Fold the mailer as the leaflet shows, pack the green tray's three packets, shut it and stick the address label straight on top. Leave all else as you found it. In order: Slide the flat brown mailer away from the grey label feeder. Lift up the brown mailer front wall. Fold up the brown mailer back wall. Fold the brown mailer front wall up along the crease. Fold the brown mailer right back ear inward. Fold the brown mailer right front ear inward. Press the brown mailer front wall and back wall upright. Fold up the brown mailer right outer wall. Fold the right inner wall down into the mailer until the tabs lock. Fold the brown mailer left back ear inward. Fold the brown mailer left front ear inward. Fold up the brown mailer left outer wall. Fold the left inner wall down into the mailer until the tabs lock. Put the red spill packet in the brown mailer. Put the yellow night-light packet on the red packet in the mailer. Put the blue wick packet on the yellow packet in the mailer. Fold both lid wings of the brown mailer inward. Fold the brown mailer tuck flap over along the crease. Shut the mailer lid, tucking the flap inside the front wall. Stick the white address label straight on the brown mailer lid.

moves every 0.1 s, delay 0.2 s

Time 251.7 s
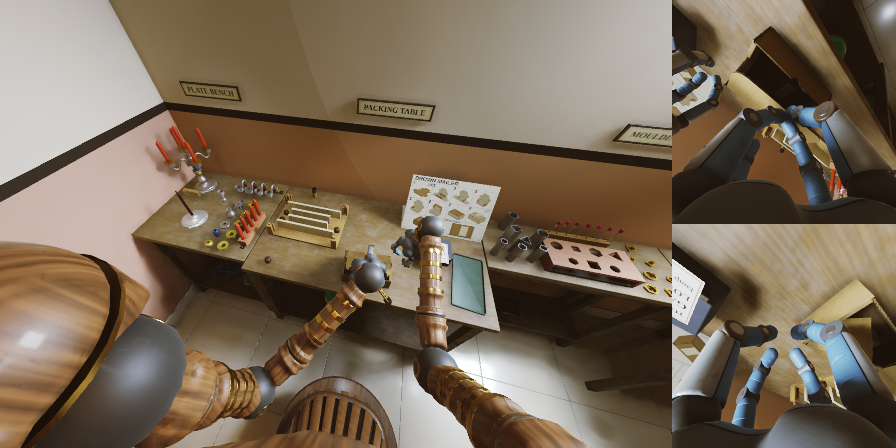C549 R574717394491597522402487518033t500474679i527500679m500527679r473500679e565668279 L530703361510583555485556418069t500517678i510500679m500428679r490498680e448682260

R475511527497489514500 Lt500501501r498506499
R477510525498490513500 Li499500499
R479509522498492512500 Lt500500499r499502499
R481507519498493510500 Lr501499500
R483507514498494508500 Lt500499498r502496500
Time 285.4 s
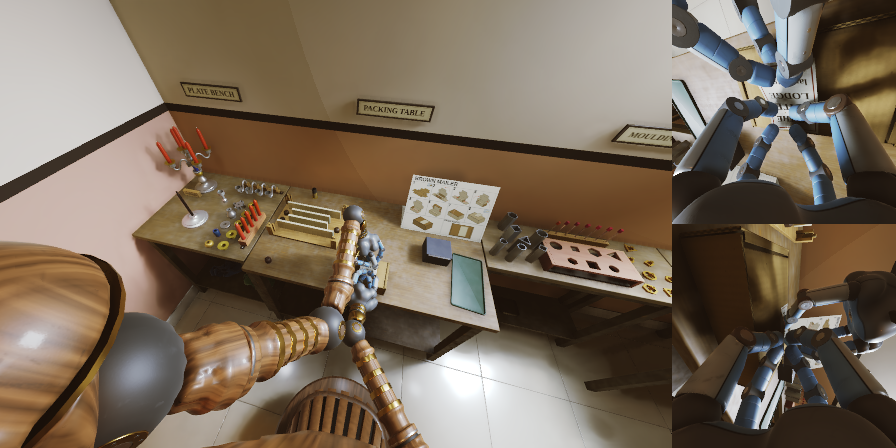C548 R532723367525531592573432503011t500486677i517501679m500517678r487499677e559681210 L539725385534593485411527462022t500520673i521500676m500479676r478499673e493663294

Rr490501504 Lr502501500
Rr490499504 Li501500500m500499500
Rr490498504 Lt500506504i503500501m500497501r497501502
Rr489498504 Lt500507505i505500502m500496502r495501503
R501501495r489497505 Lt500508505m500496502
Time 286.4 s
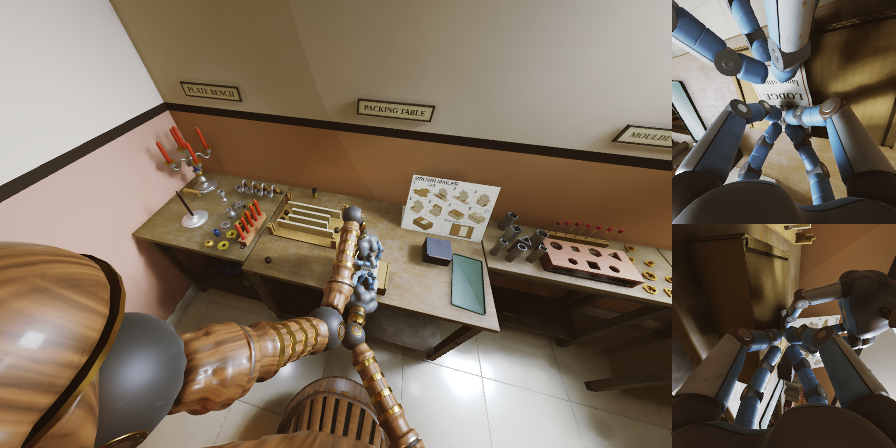C548 R531722362524531592573432503016t500482679i518500679m500518679r476500682e559680206 L539726385534593485411527462013t500515671i517500675m500482674r485500672e493663294

R500491469r505500498 Lt500507505i501500500m500499500
R509490470r507501498 Lt500509505i503500501m500497501r494501503
R521490474r507502498 Lt500510506i505500502m500495502r492501504
R532490478 L500504498t500511506i505500502m500495502r491501504
R536491480r502501499 L500495498r491501505
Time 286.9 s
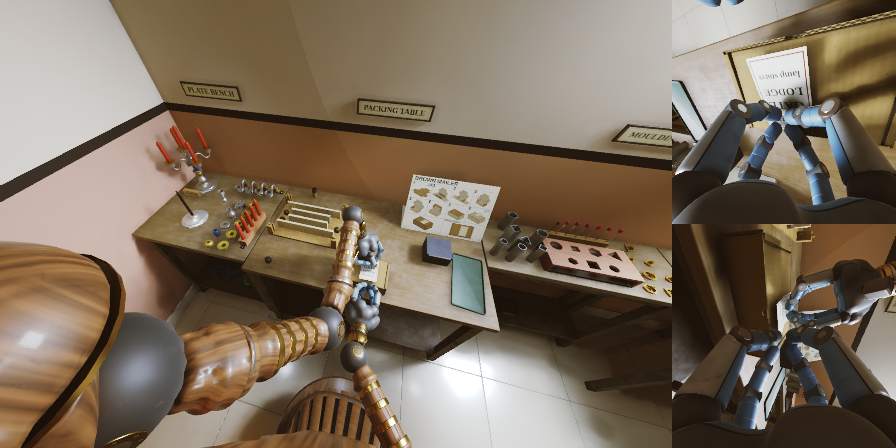C548 R534717346524531592574433503016t500482679i518500679m500518679r480499680e561676190 L539726385534593485411527462014t500515671i519500675m500481675r484499672e493663294

R535491481 L499484495500499500500t500510506m500499501
R522494488 L498483482500494501500t500504502i498500499m500502499r498500501
R507497495 L496489468501489502500t500503502i505500502m500495502r496500502
L494499468501489502500e486517466
L495507476500491501500r497500502e488512475
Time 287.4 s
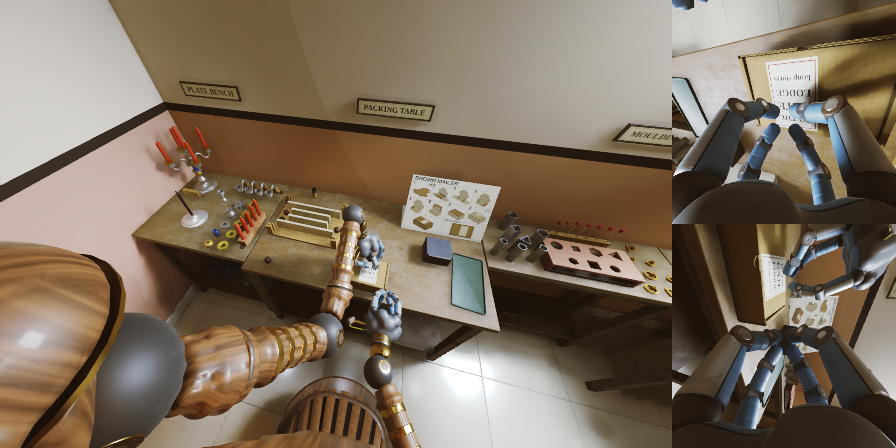C548 R548714339524531592574433503016t500482679i518500679m500518679r482500679e563671177 L538720377534593489414525455027t500524677i522500676m500478676r476500677e489668285

L498513487i502500501m500498501
L499515496
L499509500
L499506499500500500500
Lt500503502r497501502
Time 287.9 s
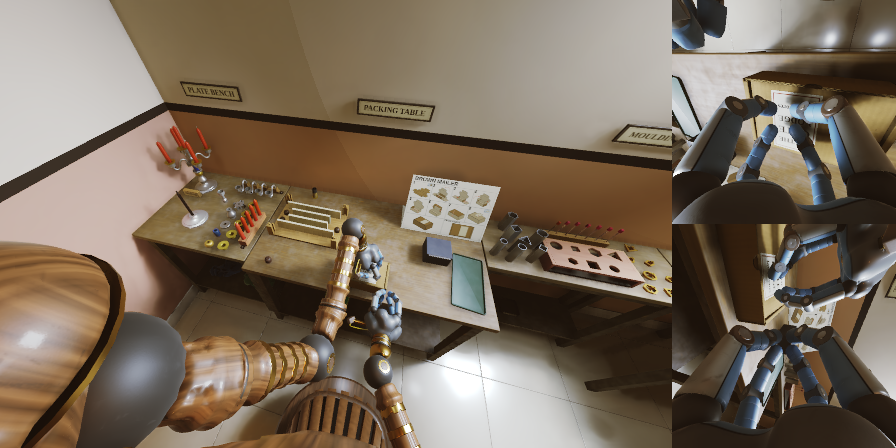C548 R548714339525531592574432503016t500482679i518500679m500518679r482500679e564671178 L538724372533594491418524448032t500524677i527500679m500473679r476499677e486671279

Lt500504502
Lt500505503r496502502
Lt500506503
Lr495503503
Lt500507503
R503497498t500495500i504500500m500505500r495500500 L499499499t500513503i506500500m500495500r488503503
R510491496t500490500i510500500m500510500r490500500 L498486499t500521503i511500500m500489500r480503503
R516485495t500485500i515500500m500515500r485500500 L490473500502500499500t500522502i512500500m500488500r477502502
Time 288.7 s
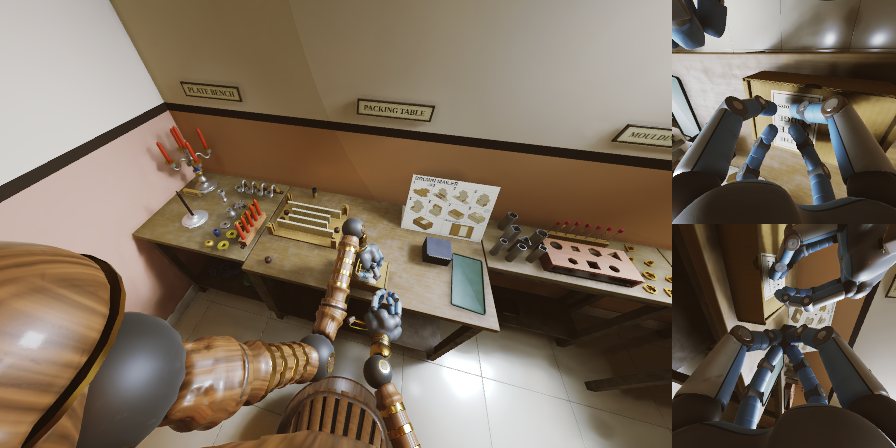C548 R548714339525531592574432503018t500481679i519500679m500519679r481500679e564671178 L538724372533594492418524448036t500527678i528500679m500472679r474500678e486671279

R517484493t500484500i518500500m500517500r482500500 L476467501507500498500t500508500r490499500
R517484493t500488500m500513500 L464469501510500497500t500497499r501498499
R516484494 L458471502511500496500t500493499r505498499e472512487
R513487496 L456472503512501496500e470511487
R507494498 L455473504512501496500r502500499
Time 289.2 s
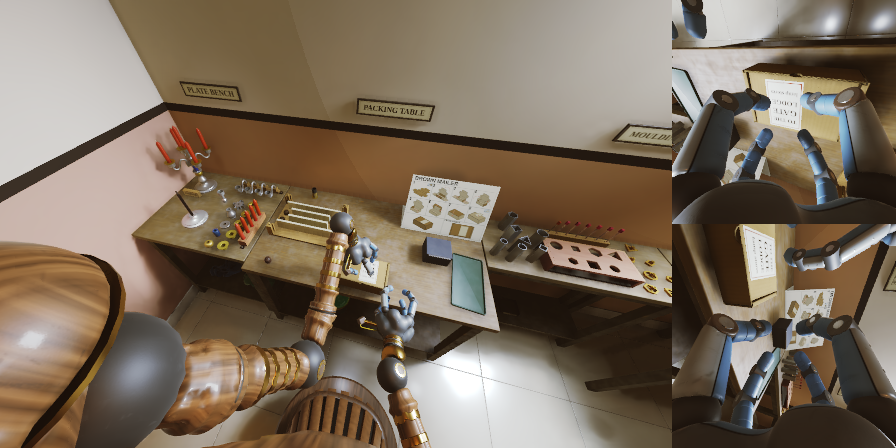C548 R558705336524531592574433503058t500461679i539500679m500538679r461500679e566668172 L524708373536593504419534452062t500542680i540500679m500460679r458500680e477676274

L464478503509500497500
L481489501
hold
hold
L500499499501500500500
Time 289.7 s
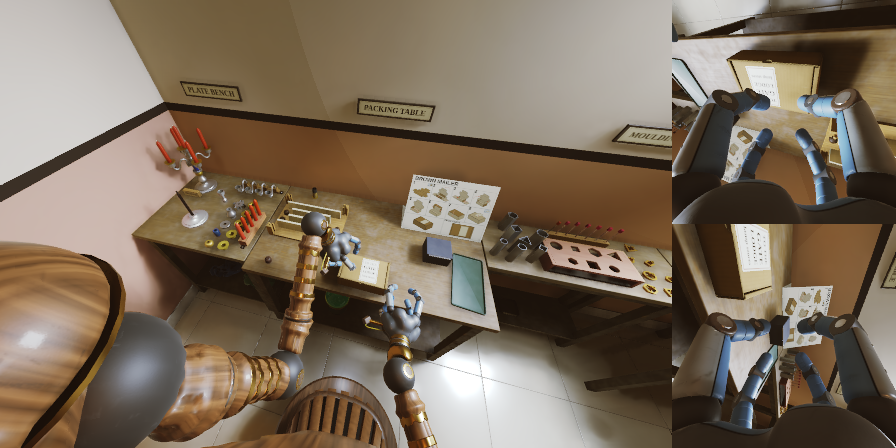C548 R560704336525531592574432503059t500460679i540500679m500539679r460500679e567668171 L510700375540590516421543457060t500540679i540500679m500460679r460500679e466679270

hold
hold
hold
hold
R500500499 L500500499
